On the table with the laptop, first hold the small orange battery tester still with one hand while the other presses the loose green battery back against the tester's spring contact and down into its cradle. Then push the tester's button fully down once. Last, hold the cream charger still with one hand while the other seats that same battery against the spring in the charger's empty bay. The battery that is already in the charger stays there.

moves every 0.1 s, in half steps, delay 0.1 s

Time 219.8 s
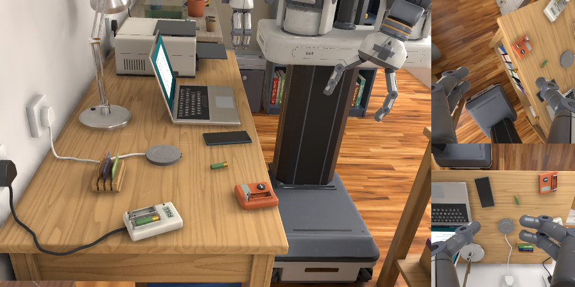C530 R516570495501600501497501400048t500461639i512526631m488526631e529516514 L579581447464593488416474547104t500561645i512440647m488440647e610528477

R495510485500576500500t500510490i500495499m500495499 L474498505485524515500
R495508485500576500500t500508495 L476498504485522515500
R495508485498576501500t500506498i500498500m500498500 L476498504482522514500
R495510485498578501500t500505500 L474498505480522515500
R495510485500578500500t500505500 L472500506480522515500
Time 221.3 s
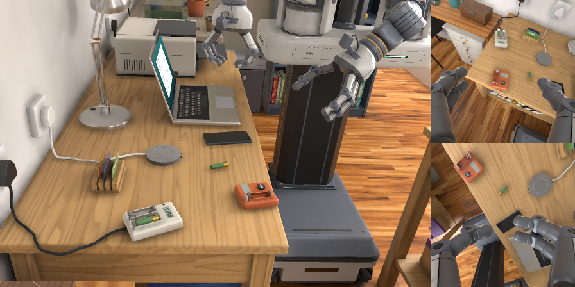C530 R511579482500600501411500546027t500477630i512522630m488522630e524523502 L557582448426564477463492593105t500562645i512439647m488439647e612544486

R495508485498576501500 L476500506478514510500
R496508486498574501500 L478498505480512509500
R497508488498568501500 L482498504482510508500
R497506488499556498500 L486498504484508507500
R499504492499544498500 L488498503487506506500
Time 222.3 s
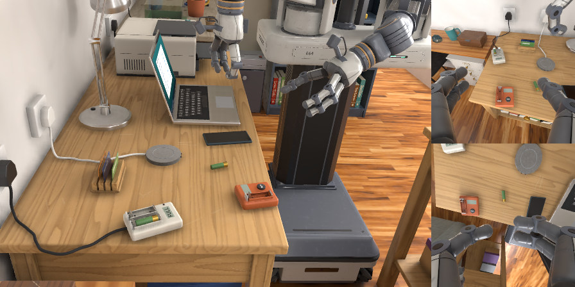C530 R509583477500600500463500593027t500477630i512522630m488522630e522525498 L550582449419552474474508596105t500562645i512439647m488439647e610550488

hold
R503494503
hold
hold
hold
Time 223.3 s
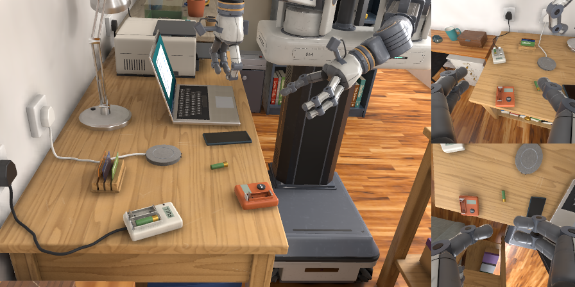C530 R510586477500600500463500593027t500477630i512522630m488522630e523528498 L550585449418551474474508596105t500562645i512439647m488439647e610553488

R501542502e501544502 L501542502e500544500
R501552502e501554502 L502552504e500554500
R501554502e501556502 L501556502e502556499
R503552501e501554502 L501552502e501552497
R503546501e501548502 L501544502e501548497
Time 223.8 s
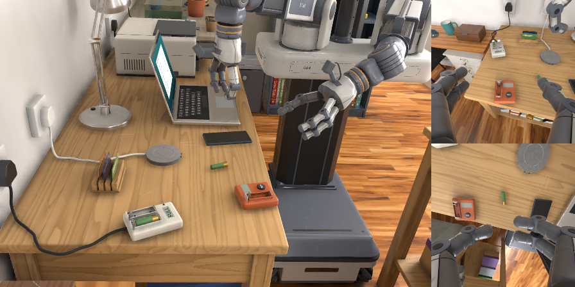C530 R510600477500600500463500593027t500477630i512522630m488522630e523541498 L550600449418551474474508596105t500562645i512439647m488439647e610566488

R503546501e501548502 L503544501e502548499
R502546504e501548502 L503546501e501548497
R501542502e501544502 L501542502e501546497
R501540502e501544502 L501540502e500544500
R501542502e501546502 L501542502e499546498
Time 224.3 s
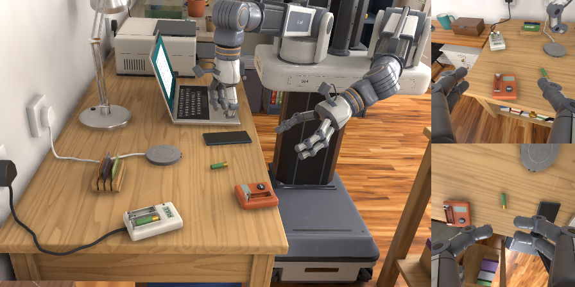C530 R510611477500600500463500593027t500477630i512522630m488522630e523553498 L550610449418551474474508596105t500562645i512439647m488439647e610578488

R501546502e501550502 L501546502e501548497
R501544502e501548502 L501544502e502548499
R501546502e501548502 L501546502e502548499
R503544501e501546502 L503544501e502546499
R503542501e501546502 L503542501e502546499
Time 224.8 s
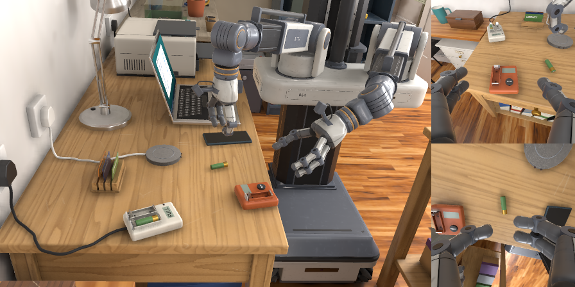C530 R510623477500600500463500593027t500477630i512522630m488522630e523565498 L550623449418551474474508596105t500562645i512439647m488439647e610590488

R503544501e501546502 L501542502e502546499
R501544502e501548502 L501544502e499548498
R501540502e501544502 L501540502e499544498
R501530502e501534502 L501530502e501536497
R501518502 L501518502
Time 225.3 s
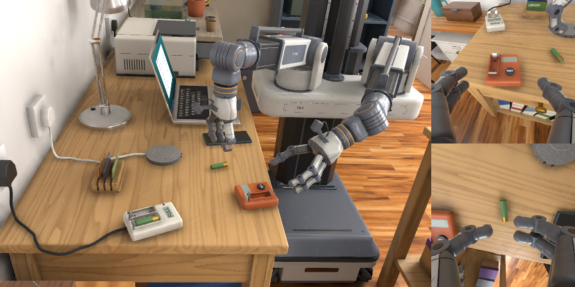C530 R510634477500600500463500593027t500477630i512522630m488522630e523576498 L550633449418551474474508596105t500562645i512439647m488439647e610601488

R501506502 L501508502
hold
hold
hold
hold
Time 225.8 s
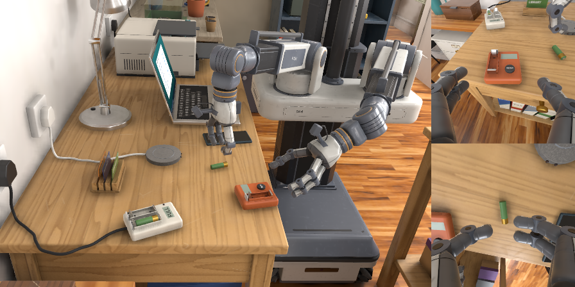C530 R510635477500600500463500593027t500477630i512522630m488522630e523577498 L550634449418551474474508596105t500562645i512439647m488439647e610602488

R501518502498498501500t500502500i500499500m500499500 L490512498t500496500i500502500m500502500
R502540504498496501500t500505498i500497499m500497499 L479524492t500489501i500507501m500507501
R502554504500492500500t500502499i500499500m500499500 L469534489t500494500i500505500m500505500
R502554504500492500500t500505498i500496499m500496499 L469534489501498502500t500498500i500505500m500505500
R502546504500492500500t500498501i500500501m500500501 L473530492t500503500i500501500m500501500
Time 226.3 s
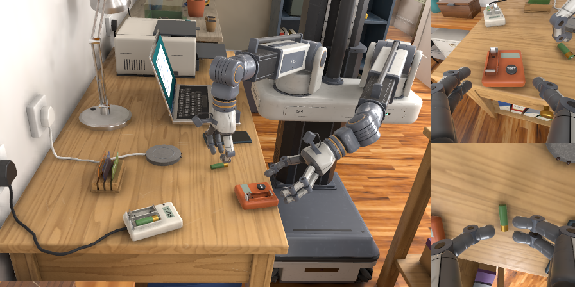C530 R510644478500600500459500591022t500481628i512520630m488520630e523585499 L545641447418551473474508596092t500554646i512445647m488445647e606608486

R502534504 L480522494t500488501i500511501m500511501
R501518502 L490512498t500500499i500501500m500501500
Lt500492500i500507500m500507500
L501498502t500506499i500496499m500496499
Rt500504500i500496500m500496500 Lt500500499i500502500m500502500
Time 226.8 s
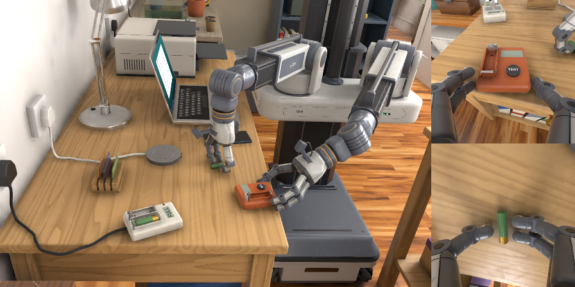C530 R510649478500600500457500590024t500479629i512520631m488520631e523589499 L542644446418551473473508596082t500550646i512451647m488451647e603611485

Rt500505500i500495500m500495500 Lt500498500i500504500m500504500
Ri500495500m500495500 Lt500494500i500504500m500504500
Rt500503500i500495500m500495500 Li500504500m500504500
Rt500503500i500495500m500495500 Lt500497500i500503500m500503500
Rt500503500i500495500m500495500 Lt500489500i500509500m500510500
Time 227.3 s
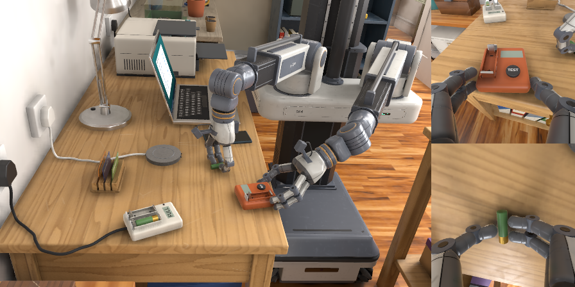C530 R510649478500600500457500591011t500485629i512513631m488513631e523589499 L542644446418551473473508596077t500548645i512455647m488453647e603611485

Rt500503500i500495500m500495500 Lt500474497i500519498m500521498
Rt500502498i500497498m500497498 Lt500463492i500527495m500530495
Rt500510493i500492494m500492494 Lt500468493i500521496m500528495
Rt500517488i500487491m500487491 Lt500471494i500520497m500526496
Rt500519486i500485490m500485490 Lt500478497i500514499m500520498
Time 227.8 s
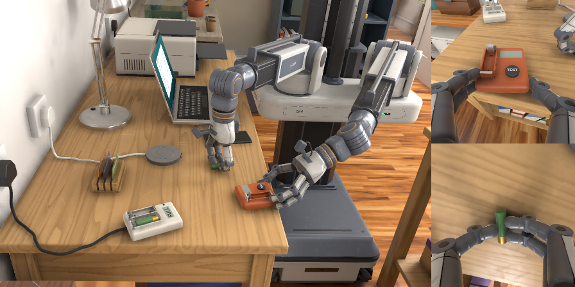C530 R510649478500600500457500591008t500486629i512510630m488510630e523589499 L542644446418551473473508596071t500545646i512459647m488454647e603611485

Rt500520486i500484491m500484491 Lt500486498i500509499m500515498
Ri500483490 Lt500490499i500506499m500511499
Rm500483490 Lt500492500i500504500m500509500
Rt500520485 Lt500493500i500502500m500508500
Lt500494500
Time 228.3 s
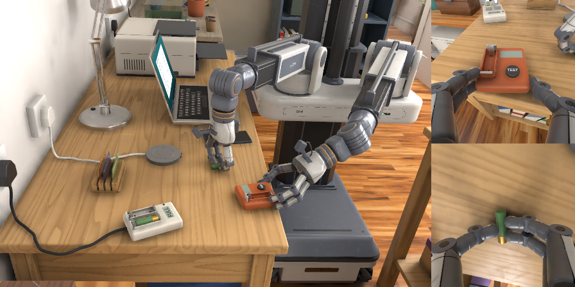C530 R510649478500600500457500591007t500486630i512510631m488510631e523589499 L542644446418551473473508596073t500546646i512459647m488454647e603611485

Lt500492500i500503500m500510500
Lt500489499i500505499m500512499
Lt500488499i500506500m500513499
hold
Lt500489499i500505500m500511499
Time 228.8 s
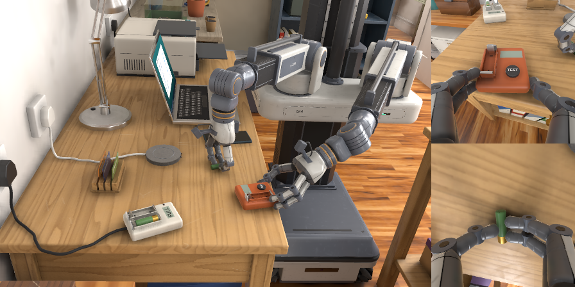C530 R510649478500600500457500591007t500486630i512510631m488510631e523589499 L542644446418551473473508596072t500546645i512459647m488454647e603611485

Lt500491500i500504500m500510500
L502496504m500509500
Lt500492500i500503500
Lt500491500i500504500m500511500
Lt500489499i500505500m500512499
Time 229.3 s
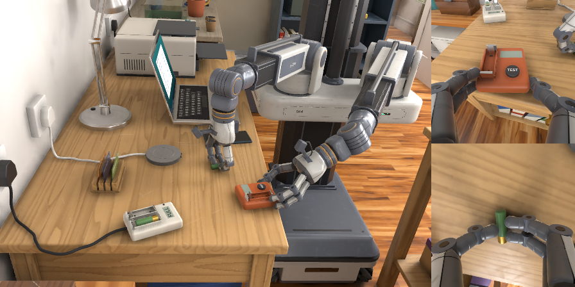C530 R510649478500600500457500591007t500486630i512510631m488510631e523589499 L542644446418551473473508596073t500546646i512459647m488454647e603611485

Lt500488499i500506500m500513499
hold
R501482502 Lm500512499
R501454502 L503496501t500489499i500505499m500511499
R510432487498502501500 Lt500490499m500510499
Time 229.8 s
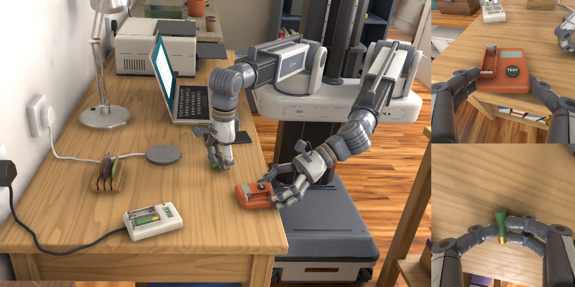C530 R510646478500600500457500591007t500486630i512510631m488510631e523586499 L542644446418551473473508596072t500546646i512459647m488454647e603611485

R525428463498506501500 Li500504500
R544444435500510500500 Lt500491500
R555470417500514500500 Lt500492500i500503500m500509500
R560488408500514500500
R561496405500514500500 Lm500510500
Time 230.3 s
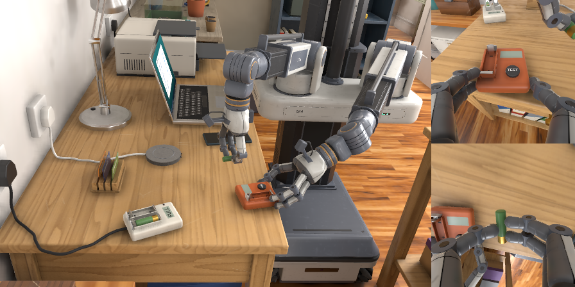C530 R520635462500600500466500594007t500486630i512510631m488510631e531577484 L542644446418551473473508596073t500546645i512459647m488454647e603611485

R560496408500514500500 Lt500490500i500504500m500511500
R558500413499512498500 Li500505500
R549504428497510499500 Lt500489499
R536510447 Lm500512499
R521508469498504501500 Lt500488499i500506500
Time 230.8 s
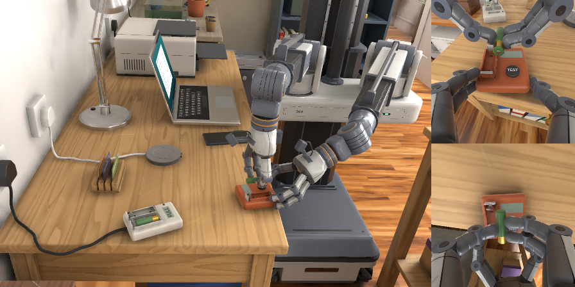C530 R532637442500600500475500597007t500486630i512510631m488510631e540578465 L542644446418551473473508596072t500546646i512459647m488454647e603611485

R510504487t500520483i500484490m500484490
Lt500489499i500505499m500511499
Lt500490499m500510499
Lt500491500i500504500
Lt500492500i500503500m500509500
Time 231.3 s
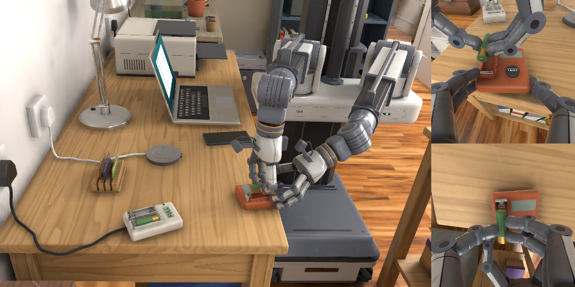C530 R534638440500600500476500597007t500486630i512510631m488510631e541579464 L542644446418551473473508596073t500546645i512459646m488454647e603611485

R500502504500496500500
R498510505500492500500 Lm500510500
R497514503 Lt500490499i500505500m500511499
R498512501 Lt500489499m500512499
R500508500
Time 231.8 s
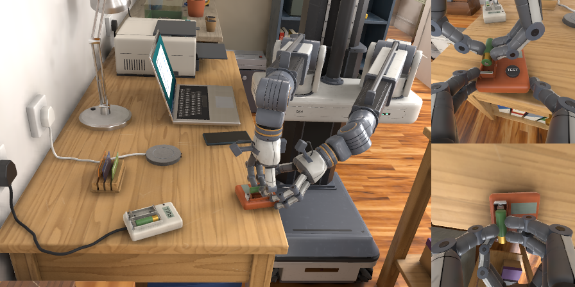C530 R533640440500600500472500596007t500486630i512510631m488510631e541581464 L542644446418551473473508596072t500546645i512459647m488454647e603611485

R501508502 Lm500510500
R501508502 Lt500491500i500504500
R501510502 Lt500492500m500509500
R501510502 Lm500510500
R503508503 Lt500490499m500511499
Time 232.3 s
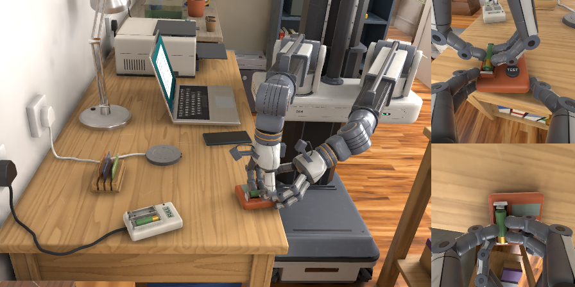C530 R533643440500600500472500596007t500486630i512510631m488510631e541584464 L542644446418551473473508596073t500546646i512459647m488454647e603611485

R503502503 Lt500488499i500506500m500512499
Rt500516489i500487493m500487493 Lm500513499
Rt500506496i500495498m500495498
Rt500499500i500501500m500501500 Lt500490499i500505499m500511499
Rt500498500i500502500m500502500 Lm500510499
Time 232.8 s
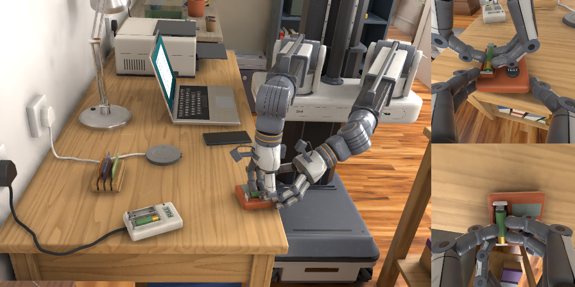C530 R534644440500600500472500596008t500485630i512511631m488510631e541584464 L542644446418551473473508596072t500546645i512459647m488454647e603611485

Rt500496500i500504500m500504500 Lt500491499i500504499
Rt500496500i500504500m500504500 Li500503500
Ri500504501m500504501 Lt500492500m500509500
Rt500497501i500504501m500504501 Li500502500m500508500
Rt500497501 Lt500493500
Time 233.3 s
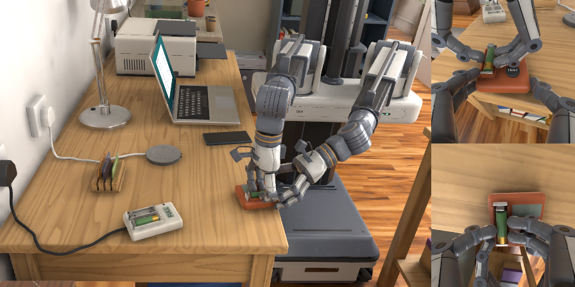C530 R534644440500600500472500596015t500482629i512514630m488514630e541584464 L542644446418551473473508596073t500546645i512459646m488454647e603611485

Ri500503501m500503501 Lt500492500i500503500m500509500
Lt500490499i500504500m500511499
R501492502i500501500m500500501 Lt500489499i500505500
R503484501t500498502i500499500m500499500
R507474495t500500501m500499500 Lt500491500i500504500m500510500
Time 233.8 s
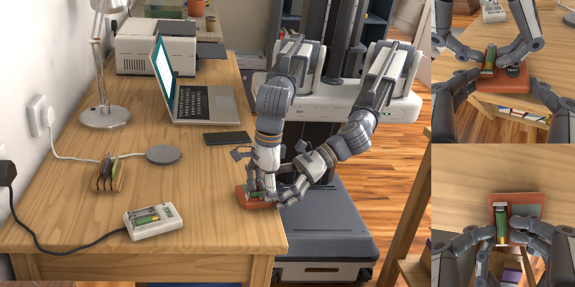C530 R534642440500600500472500596019t500480630i512516631m488516631e541583464 L542644446418551473473508596073t500546645i512459647m488454647e603611485

R510470489t500502500 Lt500492500i500503500m500509500
R510480487t500504500 Lt500493500m500508500
R509494490 Lt500492500m500509500
R504506494t500502500 Lt500491500i500504500m500510500
R499510498t500501499 Lt500490500m500511500
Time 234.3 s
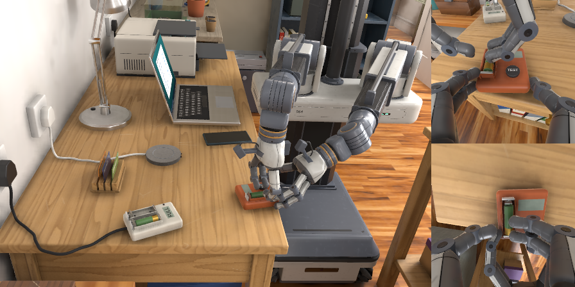C530 R535640437500600500472500596015t500483630i512515631m488515631e543581461 L542644446418551473473508596073t500546645i512459647m488454647e603611485

R496508500 Lt500489499i500505500m500511499
R494506501 Lm500512499
Lt500488499
Lt500489499m500511499
R500486504 Lt500490500i500504500m500510500
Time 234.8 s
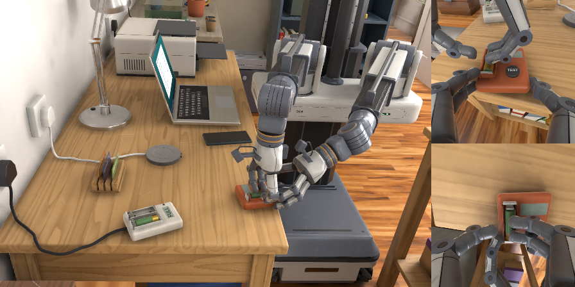C530 R534642437500600500472500596014t500484629i512515631m488515631e542582461 L542644446418551473473508596072t500546645i512459647m488454647e603611485

R501472508 Lt500491500m500509500
R500456515 Lt500492500i500503500
R499452518 Lt500490499i500504500m500511499
R499466513 Lt500488499i500506500m500513499
R501484506
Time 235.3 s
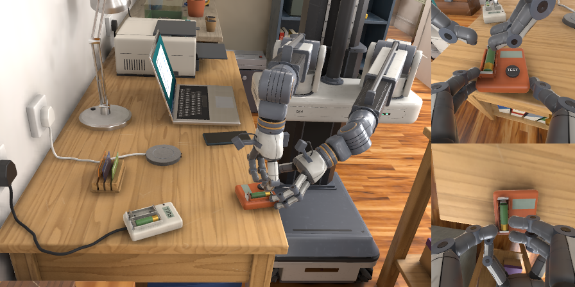C530 R534634440500600500472500596014t500484629i512515631m488515631e541576464 L542644446418551473473508596072t500546645i512459647m488454647e603611485

hold
Lt500490499m500511499
Li500505499m500510499
R501488502 Lt500495500i500502500m500505500
R501474502 Lt500499500i500499500m500500501
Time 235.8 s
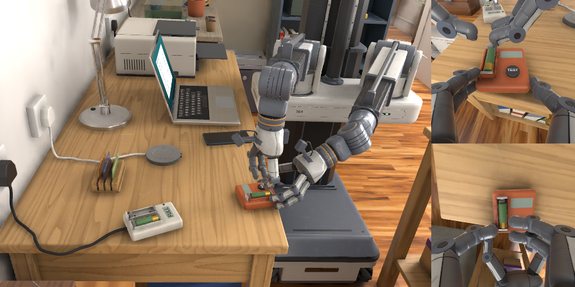C530 R534633440500600500472500596014t500484629i512515631m488515631e541575464 L542644446418551473473508596073t500546645i512459647m488454647e603611485

R494468501499500503500t500491501i500508500m500508500 L501496502t500501500i500498500m500499500
R482478495496498506500t500483502i500517500m500517500 Lt500503500i500497500m500498500
R467486488494496511500t500481507i500524511m500524511 L501486502t500504500i500496500m500497500
R452486484492494517500t500478514i500522514m500522514 L501470502t500508500i500490500m500492500
R443484479492494521500t500475513i500527512m500527512 L500458496t500506500i500490500m500493500
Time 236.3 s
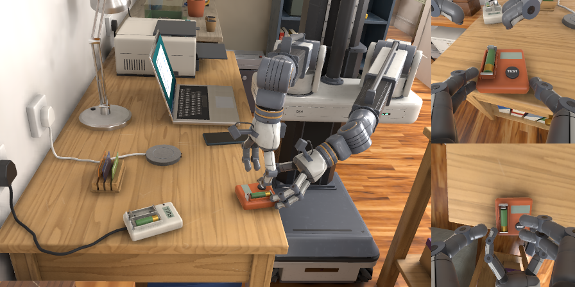C530 R527628437493600496470501595058t500463637i512538641m488538641e539571463 L542642446418551473473508596083t500551645i512453647m488449647e603609485

R440484478493494523500t500478508i500519506m500519506 L501458487m500497500
R440484478493492523500i500513502m500513502 L500468474
R440484478491492524500 L500480465
R438488479491492524500t500498500 L500494461
R438492479491494524500t500499500 L501508462
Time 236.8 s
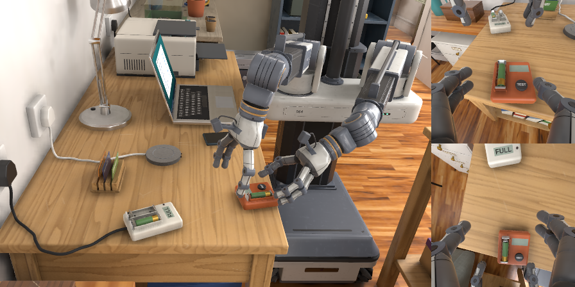C530 R511625431474596489463501593100t500441646i512558647m488558647e535570462 L542636439418551473473508596092t500555645i512446647m488446647e603604479

R438494477493494523500 L500514474
R438496477493494523500 L500512489
R438500479493492525500 L502510499
R438502479492494526500 L502508504
R440504478493494523500 L501506502
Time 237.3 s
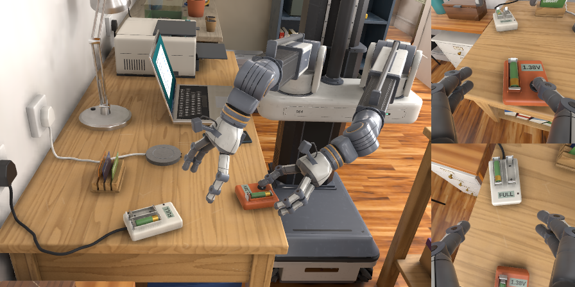C530 R495626425456588481458498591101t500440646i512558647m488558647e530575460 L542639436418551473473507596092t500555645i512446647m488446647e602607475

R441506480494494522500
R448508481495494519500 L501498502
R458510484496496515500 L501488502
R468510488496498511500 L505482507t500501500
R475510493497498508500 L511482515
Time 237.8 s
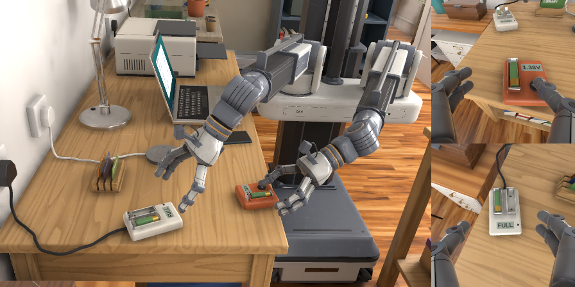C530 R482628420445580476455495589101t500440646i512558647m488558647e525581458 L542638436418551473473507596092t500555645i512446647m488446647e602606475

R486508497498500505500 L515490520
R494502501499500503500 L519502522
L516510517
L508512509
L503508503
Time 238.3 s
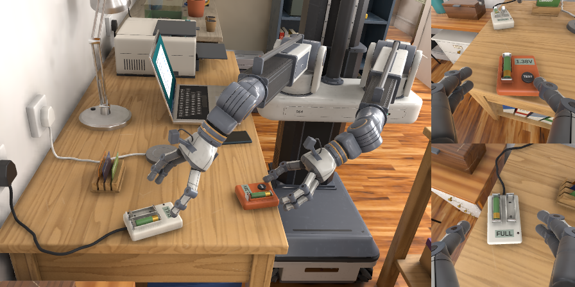C530 R480630420443579476455495589101t500440646i512558647m488558647e524583458 L545639440418551473473508596092t500555645i512446647m488446647e606606479

L501504502
hold
hold
R496518500t500504500i500497500m500497500 Lt500499500
R486540497t500513501i500491501m500491501
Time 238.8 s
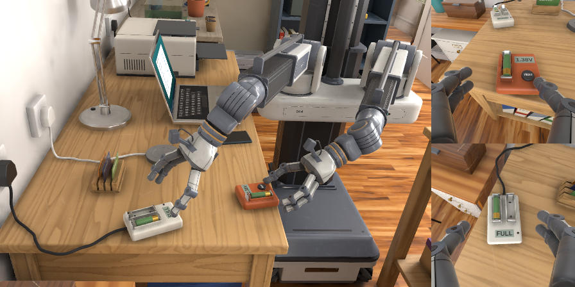C530 R479631420443579476455495589100t500441646i512558647m488558647e524584458 L545639440418551473473507596092t500555645i512446647m488446647e606607479

R479556496t500505500i500495500m500495500
R478558494500502500500i500496500m500496500
R482550493t500498499
R484538494t500499500
R490518498t500511500i500490500m500490500
